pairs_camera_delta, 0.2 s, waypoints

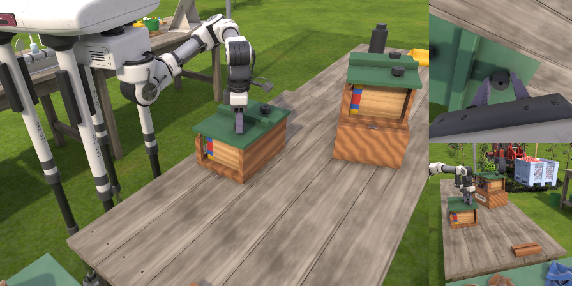R 77 -55 1022, 5 85 53, -6 53 -84, 43. Base. Camera 672, -5 -85 -53

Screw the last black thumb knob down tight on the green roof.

position x=+0 y=+0 z=+0 rotation rx=-1.5 ry=-25.4 rz=-15.9 | base forward=+0 left=+0 turn_left=+0.0
